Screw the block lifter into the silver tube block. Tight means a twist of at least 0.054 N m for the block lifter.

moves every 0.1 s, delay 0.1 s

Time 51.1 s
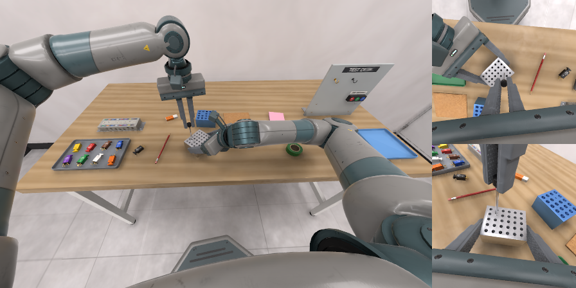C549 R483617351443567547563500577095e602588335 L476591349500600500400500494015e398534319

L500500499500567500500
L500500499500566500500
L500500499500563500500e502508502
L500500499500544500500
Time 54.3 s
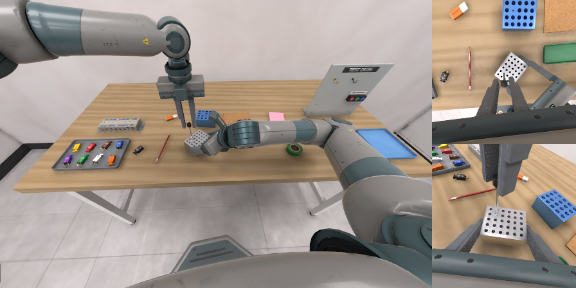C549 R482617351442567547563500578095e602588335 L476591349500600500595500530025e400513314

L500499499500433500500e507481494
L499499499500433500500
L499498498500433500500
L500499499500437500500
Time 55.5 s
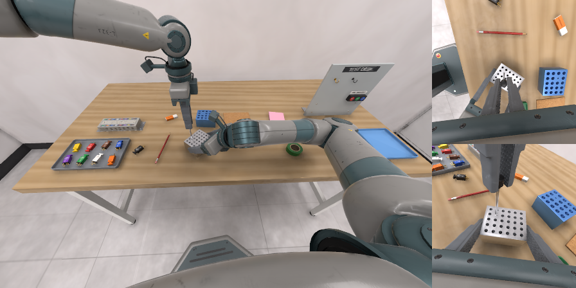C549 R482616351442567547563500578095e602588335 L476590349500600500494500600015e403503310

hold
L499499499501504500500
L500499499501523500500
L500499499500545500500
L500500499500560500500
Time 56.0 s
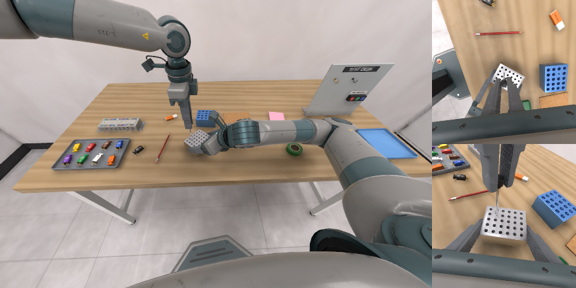C549 R482616351442567547563500578095e602588335 L476590349500600500510500599015e403503311

L500500499500565500500
L500500499500566500500e494519507
L500500499500567500500
L500500499500567500500
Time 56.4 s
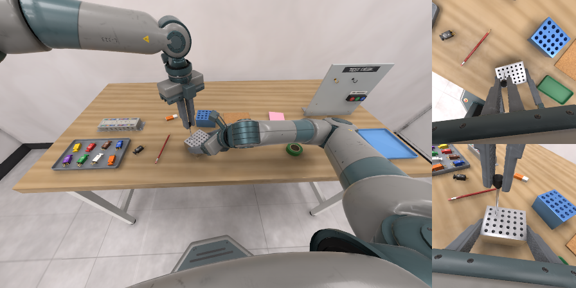C549 R482617351442567547563500577095e602588335 L476591349499600500585500553015e400512314

L499500499500567500500
L500500499500566499500
L500500499500566499500
L500500499500567500500e497516504
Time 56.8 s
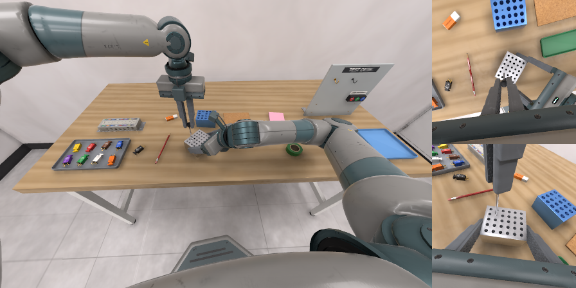C549 R482617351443567547563500577095e602588335 L476591349500600500599500483015e399517315

L500500499500567500500
L500500499500567500500
L500500499500567500500
L500500499500567500500
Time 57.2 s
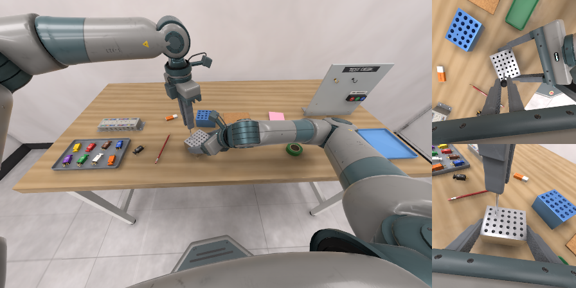C549 R483616351443567547563500577095e602588335 L476590349500600500544501410015e398523317

L500500499500566500500e500514504
L500500499500566500500
L500500499500567500500
L500500498500567500500
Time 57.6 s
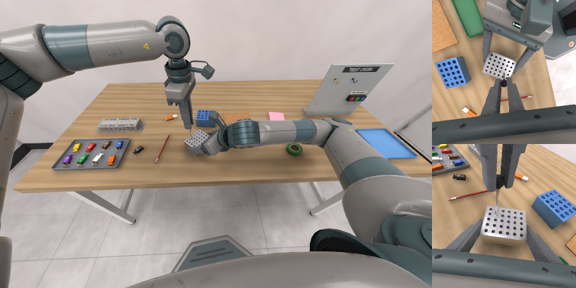C549 R483616351443567547563500577095e602588335 L476591349500600501474500404015e398527318

L500500498500567500500
L500500498500567500500e501511503
L500500499499567500500
L500500499499566501500
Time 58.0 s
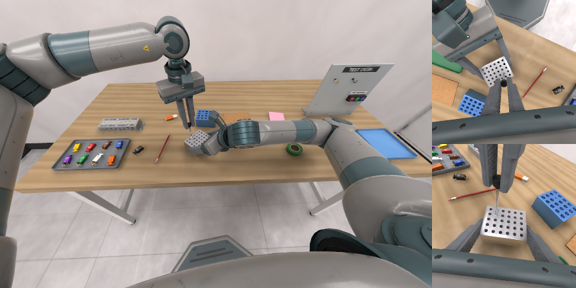C549 R482617351443567547563500577095e602588335 L476591349500600500407500465015e398532319

L500500498500566501500
L500500498500567500500
L499500499500567500500
L500500499500567500500e502508502
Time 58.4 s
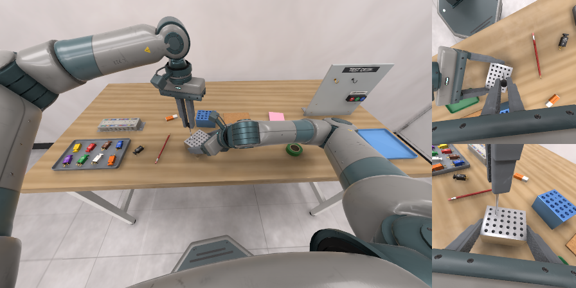C549 R483617351443567547563500577095e602588335 L476591349500600500411500545015e398537320

L500500499500563500500
L500500498500544500500
hold
L499500499
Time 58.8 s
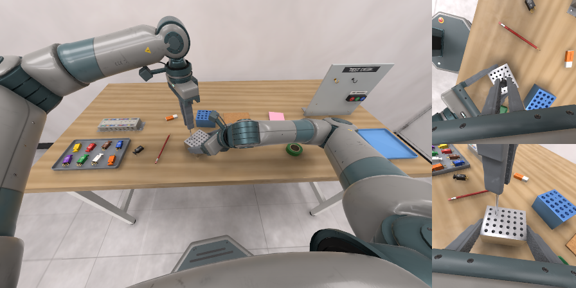C549 R483616351443567547563500577095e602588335 L477591349500600500451500587015e398538320

hold
hold
L499500499500477500510
L500500499500453500500
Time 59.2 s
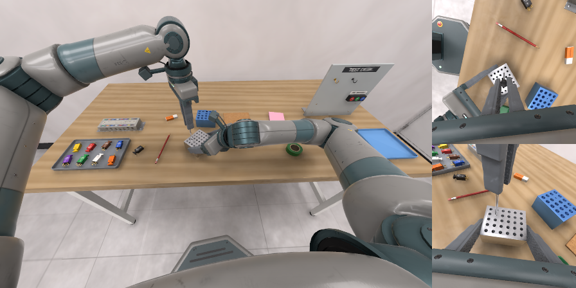C549 R482616351442567547563500578095e602588335 L476591349500600500446500584025e398538320

L500499499500437500500
L500499498500434500500
L499499498500433500500e500489498
L499499499500433500500
